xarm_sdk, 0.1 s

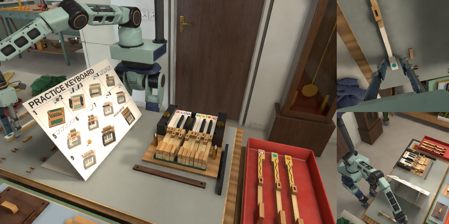R 706 -194 48, 9 1 -100, -2 100 1, 42. Base. Camera 1136 648 579, -79 -30 -54, -35 94 0
arm.set_servo_cartesian([706.1, -194.4, 48.2, 179.7, 5.4, -178.7])
arm.set_gripper_position(260)
base.move(0.0, 0.0, 0.0)

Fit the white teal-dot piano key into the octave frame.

arm.set_servo_cartesian([706.1, -194.4, 49.2, 179.7, 5.4, -178.7])
arm.set_gripper_position(57)
